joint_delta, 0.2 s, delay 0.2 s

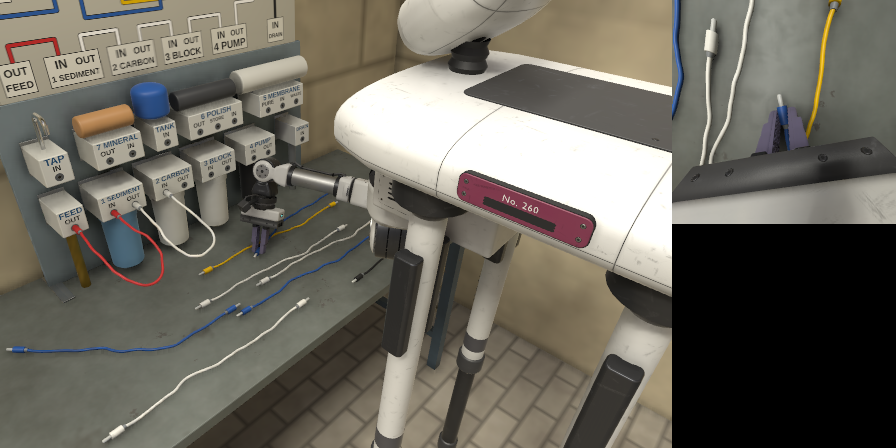R joints 60 67 -85 85 87 -93 -89, 749 -82 15, -14 32 -94, 92 40 0, 13. Torso joints 619. Base. Camera -154 637 855, 54 -63 -55, -74 -67 3

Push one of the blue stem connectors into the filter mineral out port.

R501515499508516493510488
